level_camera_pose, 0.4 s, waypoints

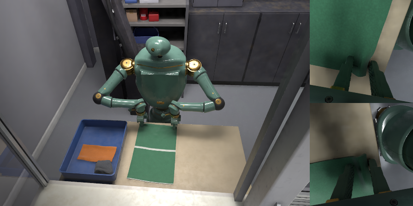R -152 1319 1171, 1 100 0, 10 0 99, 27. L 92 1320 1135, -1 100 -2, 11 2 99, 28. Base. Camera 1334, -3 68 73, 100 4 0
R462830543501600500510500599027 L523830534499600498511502599028 B500500500

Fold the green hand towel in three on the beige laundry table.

R462831541500600501511499599012 L523831532499600499511501599013
